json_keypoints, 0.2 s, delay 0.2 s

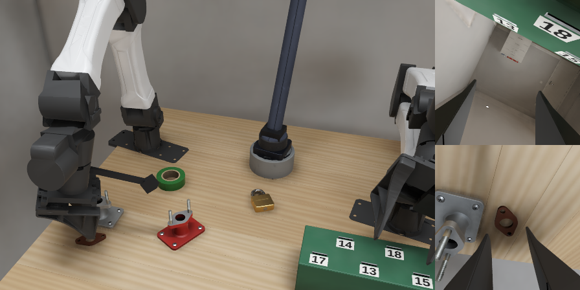R 367 -205 37, 17 -20 -97, 75 66 -1, 45. L 265 301 135, 96 2 -29, -10 96 -27, 75. Camera 788 278 606, -74 -39 -55, -46 89 -1
{"right": {"points": [347.0, -181.2, 153.2, 342.8, -226.8, 37.7, 391.4, -183.7, 37.2]}, "left": {"points": [150.2, 298.5, 169.2, 260.2, 346.7, 122.0, 270.2, 255.9, 147.9]}}

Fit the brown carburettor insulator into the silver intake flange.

{"right": {"points": [347.2, -185.6, 135.0, 342.7, -232.5, 20.0, 390.8, -188.7, 18.6]}}
